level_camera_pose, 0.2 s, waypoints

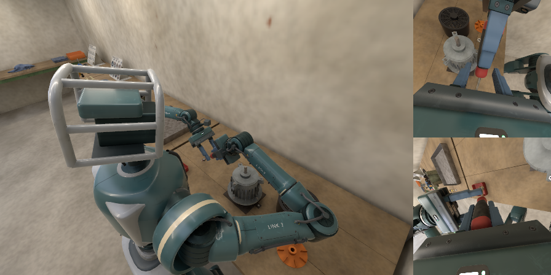R -11 566 606, -45 72 53, 46 69 -55, 29. L -29 586 625, 46 70 -54, -76 1 -65, 48. Base. Camera 869, -6 61 79, 100 10 0
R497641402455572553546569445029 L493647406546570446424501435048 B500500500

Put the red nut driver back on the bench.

R497641402455572553546569445000 L493647406546570446424501435010
